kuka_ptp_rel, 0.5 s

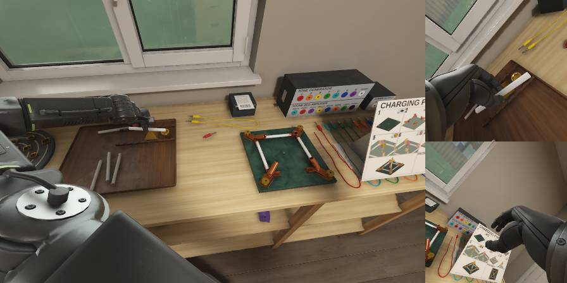R joints 86 92 -81 126 64 -19 30, 510 -288 372, 58 27 -76, 69 32 64, 28, tips 13 19 105, 20 59 105, 5 60 105, -8 34 55, -18 33 50. L joints 50 96 -76 107 43 -43 72, 428 540 125, 3 4 -100, -84 -54 -4, 8, tips 12 -27 105, 20 -47 106, 5 -48 105, -9 -35 48, -18 -35 44. Torso joints 741. Base. Head 32 48. Camera 118 43 630, 57 35 -74, 53 -85 0

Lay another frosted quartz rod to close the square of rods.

R: PTP_REL {A1 -0.01, A2 0.20, A3 -0.03, A4 0.27, A5 -0.35, A6 0.06, A7 0.32}
L: PTP_REL {A1 2.00, A2 -14.40, A3 18.96, A4 -7.58, A5 12.80, A6 9.74, A7 -43.28}
L: GRIP(0.0)
